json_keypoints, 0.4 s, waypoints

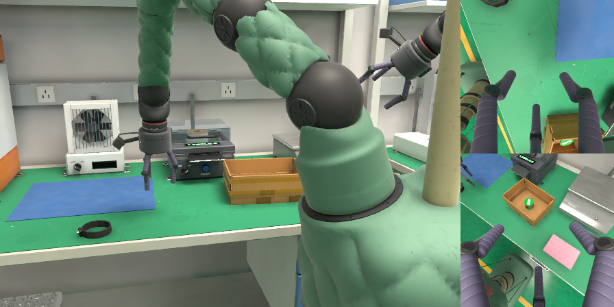R 413 -135 348, 61 44 -66, 78 -48 40, 102. L 508 427 108, 12 1 -99, 89 43 12, 75. Camera -550 461 463, 94 -21 -26, -22 -98 0
{"right": {"points": [339.9, -187.0, 427.2, 365.3, -105.1, 323.5, 460.4, -164.1, 371.9]}, "left": {"points": [493.7, 425.5, 227.5, 551.0, 447.7, 114.0, 465.9, 406.7, 102.8]}}

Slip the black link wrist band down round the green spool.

{"right": {"points": [339.8, -186.5, 427.1, 365.4, -104.6, 323.4, 460.5, -163.8, 371.9]}, "left": {"points": [450.4, 586.8, 186.8, 486.0, 616.9, 66.4, 413.2, 555.7, 67.2]}}
